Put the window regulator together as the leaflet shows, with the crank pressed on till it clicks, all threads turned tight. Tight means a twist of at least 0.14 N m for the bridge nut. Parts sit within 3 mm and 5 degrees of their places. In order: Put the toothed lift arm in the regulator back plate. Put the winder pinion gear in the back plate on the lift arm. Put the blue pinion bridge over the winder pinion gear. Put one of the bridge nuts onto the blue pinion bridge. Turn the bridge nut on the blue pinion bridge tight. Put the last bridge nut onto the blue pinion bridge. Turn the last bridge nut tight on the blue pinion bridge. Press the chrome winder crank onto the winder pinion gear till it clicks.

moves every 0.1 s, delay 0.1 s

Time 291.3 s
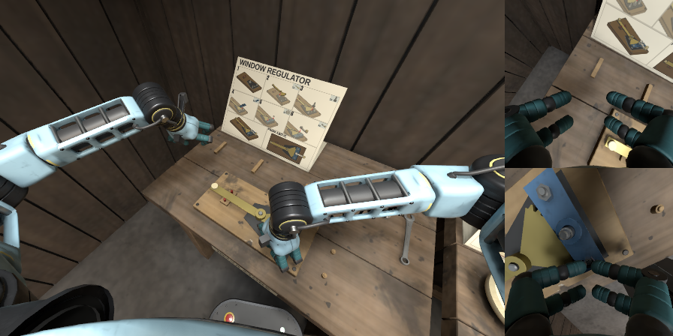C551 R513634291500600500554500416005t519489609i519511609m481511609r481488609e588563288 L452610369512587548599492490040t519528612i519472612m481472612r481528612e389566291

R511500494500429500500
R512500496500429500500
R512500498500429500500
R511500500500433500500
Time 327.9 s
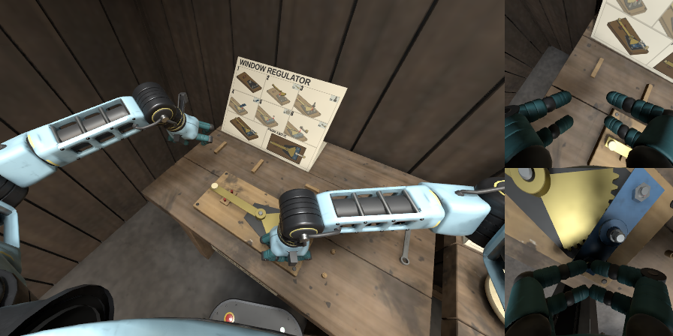C551 R517635289500600500600500501003t519490609i519510609m481507609r481493609e593571283 L452610369512587548599492490040t519528612i519472612m481472612r481528612e389566291

Rt500518482i500476472m500478473r500522473
Rm500480477r500520477
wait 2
R500500499500505500500
R499500499500509500500
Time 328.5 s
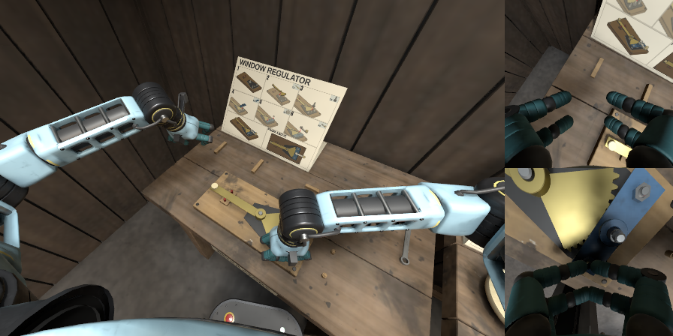C551 R517635289500600500600500501003t519491609i519510609m481504606r481495606e593571283 L452610369512587548599492490040t519528612i519472612m481472612r481528612e389566291

R499500499500512500500
R499500499500512500500
R499500499500512500500
R499500499500512500500
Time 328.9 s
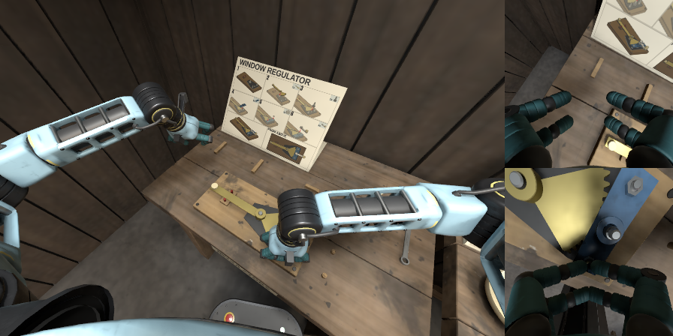C551 R516635289500600500599500489003t519491609i519510609m481504606r481495606e592572283 L452610369512587548599492490040t519528612i519472613m481472612r481528612e389566291

R499500499500512500500
R499500500501512500500
R499500500501512500500
R499500500500513500500
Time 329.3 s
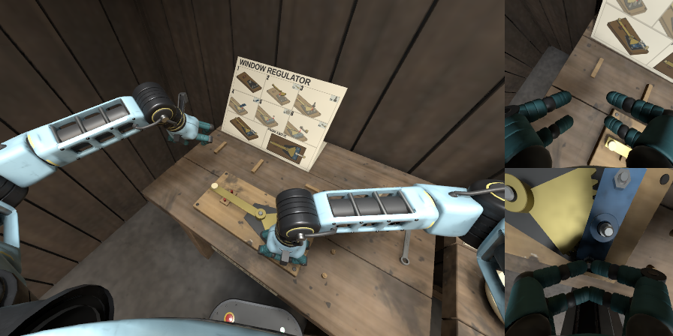C551 R516635289500600500597500475003t519491609i519510609m481504606r481495606e591573283 L452610369512587548599492490040t519528612i519472612m481472612r481528612e389566291

R499500500500513500500
R499500500500512500500
R499500500500512500500
R499500500500512501500
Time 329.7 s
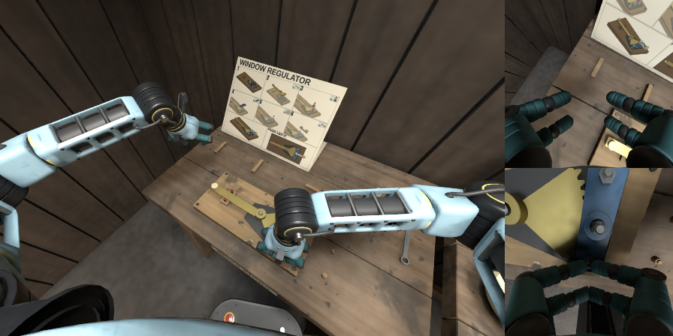C551 R515635289500600500592500460003t519491609i519510609m481504606r481495606e591574284 L452610369512587548599492490040t519528612i519472612m481472612r481528612e389566291

R499500500500512501500
R499500500500512500500
hold
R500500499500504500500
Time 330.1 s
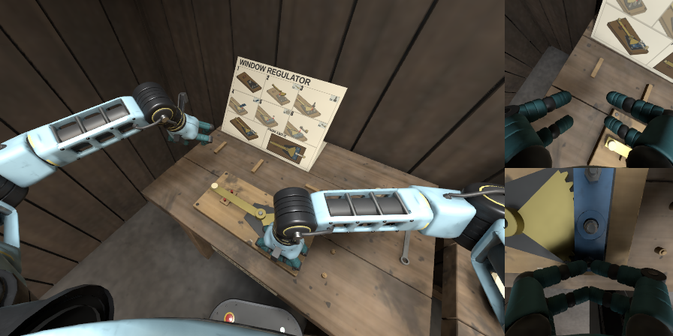C551 R514635289500600500585500447003t519491609i519510609m481504606r481495606e590575284 L452610369512587548599492490040t519528612i519472612m481472612r481528612e389566291

hold
hold
R500500499500505500500
R499500500500509500500
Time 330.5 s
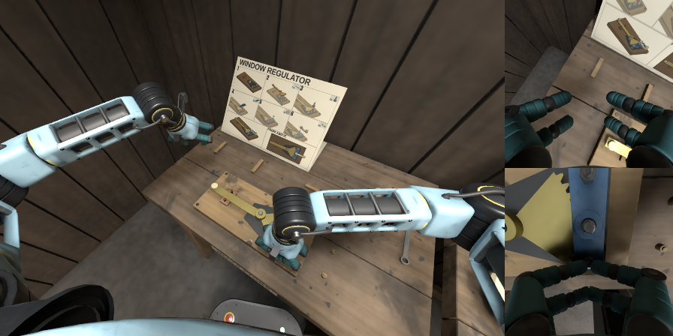C551 R514635289500600499583500445003t519491609i519510609m481504606r481495606e590575283 L452610369512587548599492490040t519528612i519472612m481472612r481528612e389566291

R499500500501511500500
R499500500501512500500
R499500500500512500500
R499500500500512500500
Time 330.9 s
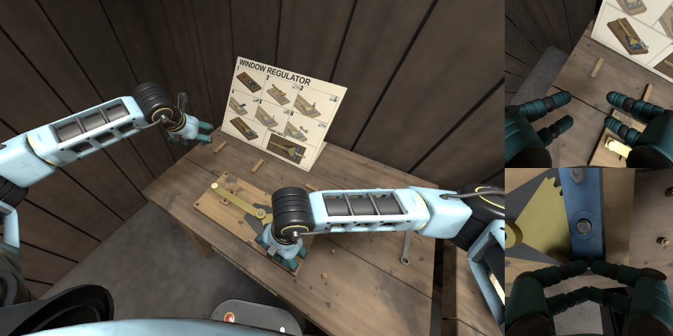C551 R514635290500600500575500434003t519491609i519510609m481504606r481495606e589576284 L452610369512587548599492490040t519528612i519472612m481472612r481528612e388566291

R499500500500512500500
R499500500500511500500
R500500500500508500500
hold
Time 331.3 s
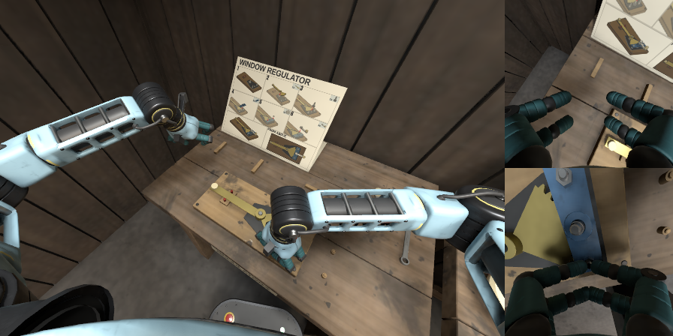C551 R513635290500600499566499425003t519491609i519510609m481504606r481495606e589577283 L452610369512587548599492490040t519528612i519472612m481472612r481528612e388566291

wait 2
Rt500510492i500485487m500489490r500511490
Rt500501500i500501500m500500501r500500499
Rt500498500i500502500m500502500r500498500
Rt500495500i500505500m500504500r500496500
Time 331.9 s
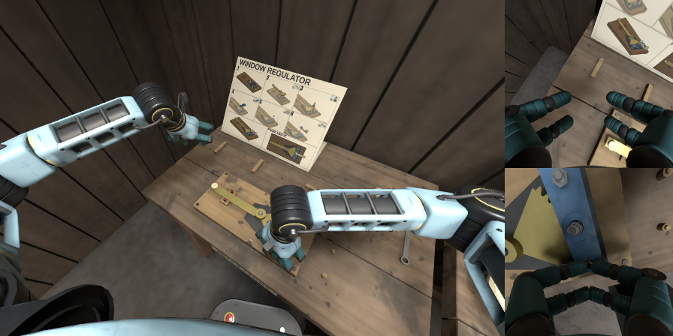C551 R513635290500600500565499424003t519491609i519510609m481505607r481495606e589577283 L452610369512587548599492490040t519528612i519472612m481472612r481528612e389566291

Rt500493500i500507500m500507500r500493500
Rt500495500i500504500m500507501r500493501
Rm500506502r500494502
Rm500504501
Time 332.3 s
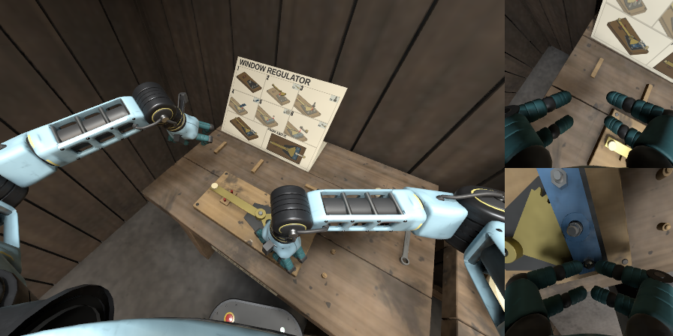C551 R513635290500600500564499423015t519485609i519515609m481511607r481488607e589577283 L452610369512587548599492490040t519528612i519472612m481472612r481528612e389566291

hold
Rr500499501
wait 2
R500487499m500501500r500499500
R500473499
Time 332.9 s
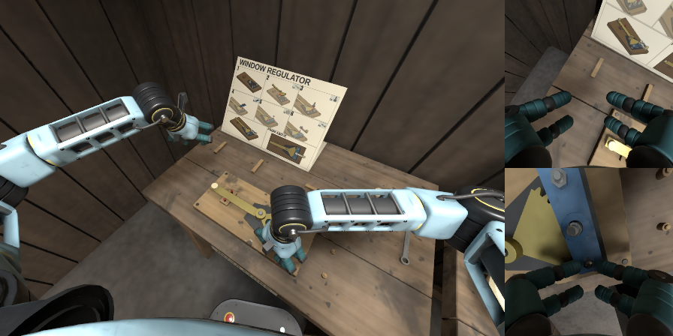C551 R513635290500600500564499423015t519484609i519516609m481515609r481485609e589577283 L452610369512587548599492490040t519528612i519472612m481472612r481528612e389566291

R500460499
R501455499e502479506
R501452499e500476507
R501452498
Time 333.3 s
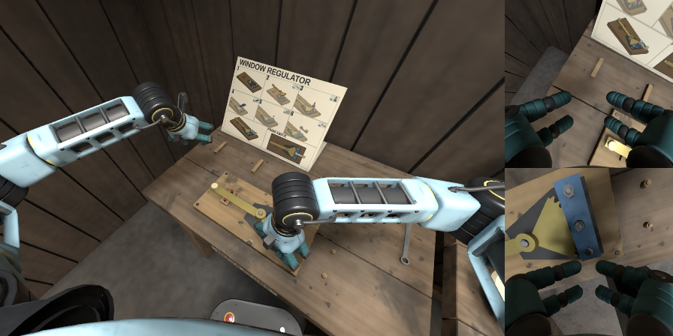C551 R513624290500600500564500423015t519484609i519516609m481516609r481484609e589572285 L452610369512587548599492490040t519528612i519472612m481472612r481528612e389566291

R501457498500500500500
R500465499
R500478499
hold
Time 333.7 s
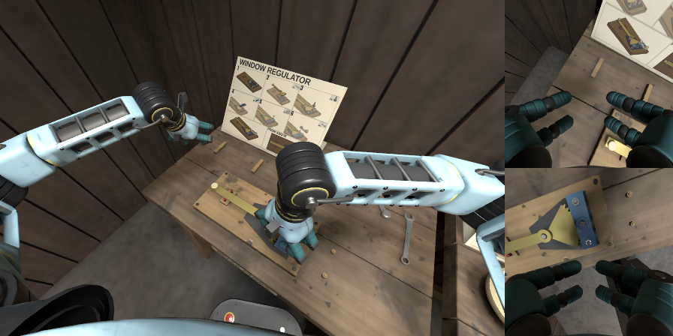C551 R513607290500600500564500423015t519484609i519516609m481516609r481484609e588564287 L452610369512587548599492490040t519528612i519472612m481472612r481528612e389566291

hold
hold
hold
R502500501500502500500
R507502510499512501500
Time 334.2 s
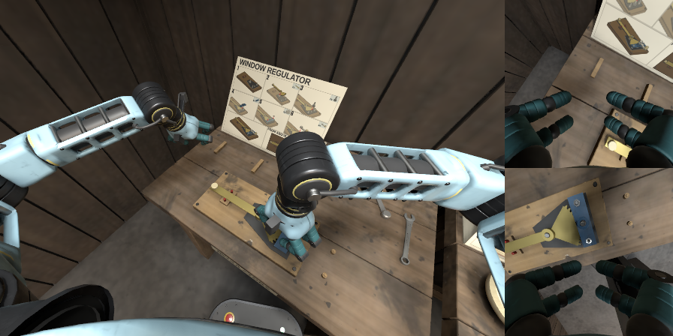C551 R513606290500600500564500423015t519484609i519516609m481516609r481484609e588564287 L452610369512587548599492490040t519528612i519472612m481472612r481528612e389566291

R519506527498529503500
R538511546497551505500
R563518563497571506500
R591524570497587505500
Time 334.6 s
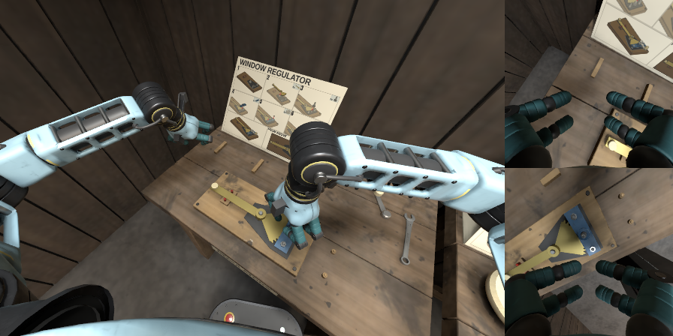C551 R519608299497600498538499408015t519484609i519516609m481516609r481484609e595565284 L452610369512587548599492490040t519528612i519472612m481472612r481528612e389566291

R619529567498596503500
R641530552499598500500
R650528532501593497500
R641522512502581496500
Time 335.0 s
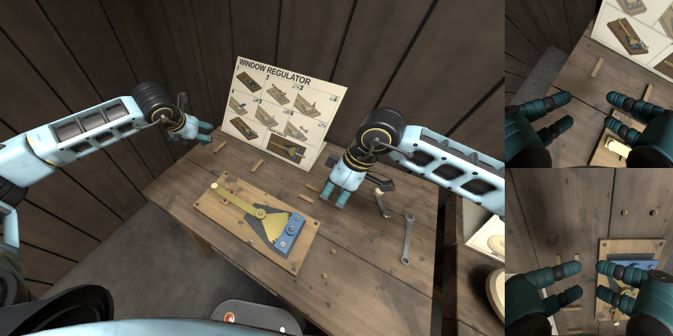C551 R562618324491600502424494435015t519484609i519516609m481516609r481484609e615567259 L452610369512587548599492490040t519528612i519472612m481472612r481528612e388566291

R615515498502562495500
R576507494502540496500
R538502495501520497500
hold
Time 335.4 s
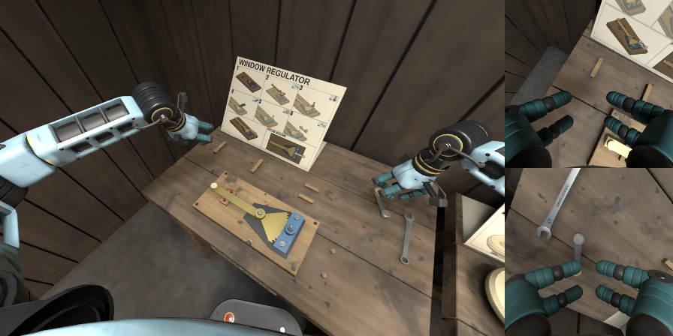C551 R599624325498600508400498500015t519484609i519516609m481516609r481484609e621565247 L452610369512587548599492490040t519528612i519472612m481472612r481528612e388566292

R502500499
hold
hold
hold
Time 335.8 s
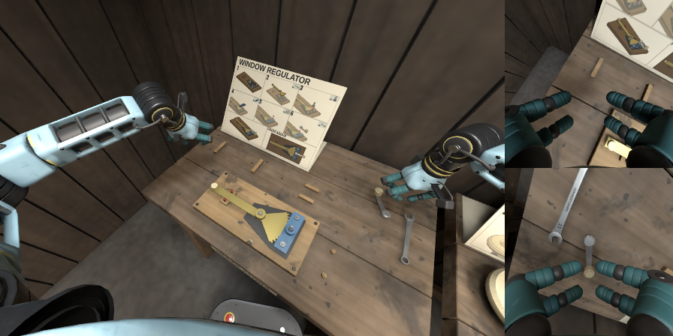C551 R601624325500600508400499503015t519484609i519516609m481516609r481484609e621565246 L452610369512587548599492490040t519528612i519472612m481472612r481528612e388566291

hold
R499499499
R498499499
hold
R499499499
hold
